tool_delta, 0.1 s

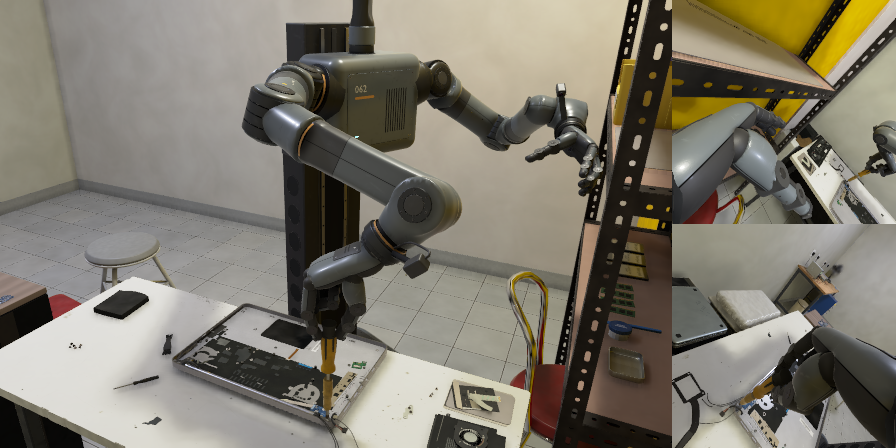R -9 411 612, -8 100 2, -99 -8 12, 7, tips 16 29 123, 25 60 125, 6 45 63, -14 43 56. L 449 288 1006, -76 38 -52, -60 -12 79, 96, tips 17 13 122, 29 -106 124, 6 -107 125, -18 -107 121. Camera 582, 0 38 92, 100 -1 0

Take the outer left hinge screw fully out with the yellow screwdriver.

R500500501500500500493t505519494i499483493m500500501r500500500 L500500500
